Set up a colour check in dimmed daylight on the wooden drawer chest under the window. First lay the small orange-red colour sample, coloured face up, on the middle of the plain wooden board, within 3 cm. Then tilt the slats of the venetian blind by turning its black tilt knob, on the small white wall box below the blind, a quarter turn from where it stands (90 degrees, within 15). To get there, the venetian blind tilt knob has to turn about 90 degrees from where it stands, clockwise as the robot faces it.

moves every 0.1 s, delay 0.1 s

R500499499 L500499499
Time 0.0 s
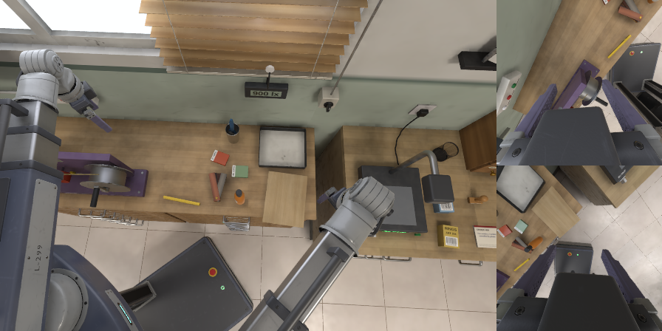C573 R552683272500600500559500419080e536620253 L385683342500600500559500419080e388620317

R503499496501500499500 L506499500501502498500
R508499491502501498500 L514499502503505496500
R513499483504502496500 L524498504505509493500
R517498478506502495500 L531497505506512491500
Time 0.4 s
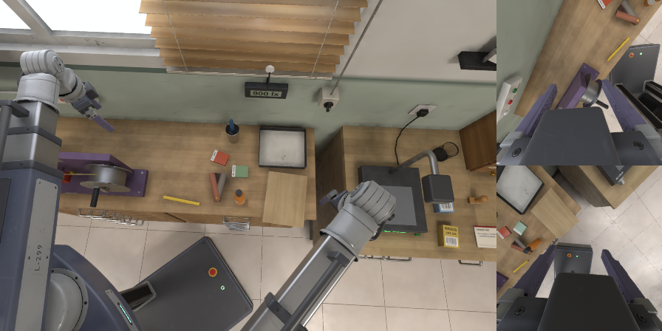C573 R554683269503600502558500418080e536620249 L389683343505600503554500416080e389620316

R519498473507502493500 L535496506506514489500
R520497471507503492500 L536494505506515488500
R520496469507503492500 L537493505506515488500
R519495468507503492500 L537492505505515487500
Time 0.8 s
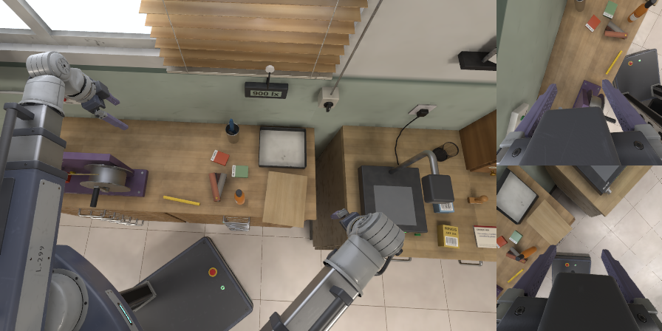C573 R562682259512599511555503417080e536620234 L403681346521597508537500407080e392620315

R519494467507503491500 L537491505504515487500
R518493467507503490500 L537489505503515487500
R516492467506503490500 L537488504503515487500
R515491467506503491500 L537487504502515487500
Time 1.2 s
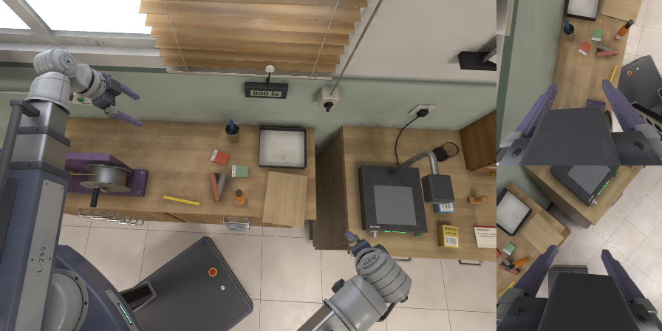C573 R568680246525595519553504415080e533620219 L417678348538592507517500402080e394620318

R515491466506504490500 L537486504502515486500
R514490466505504490500 L537485504501514486500
R512489466504504490500 L536484503500514486500
R511488466504503490500 L536482502499514487500
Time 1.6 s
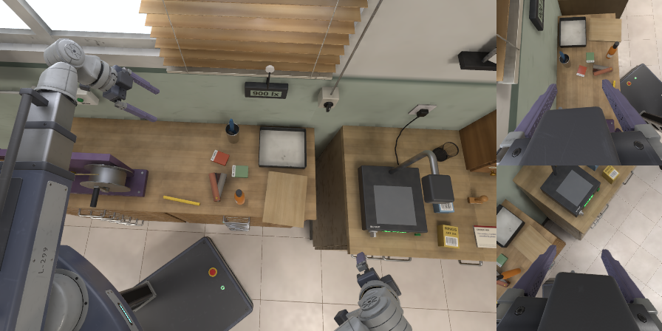C573 R573676233538589524549503413080e529620204 L431673349555584499498500400080e397620325

R510487465504503490500 L536481502499515486500
R508487465504504489500 L535480502499515486500
R507487468503504490500 L535480502498515487500
R505488471503503491500 L534480502497514488500
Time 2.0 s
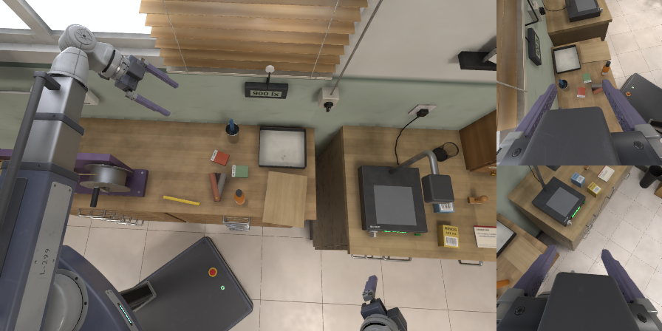C573 R577671220551582527545502411080e523620191 L445666350567573485478500403080e402620334

R504490476502502493500 L529481502497512489500
R502491481502502494500 L523484501497510491500
R502494488501502496500 L515489500498506494500
L507494500
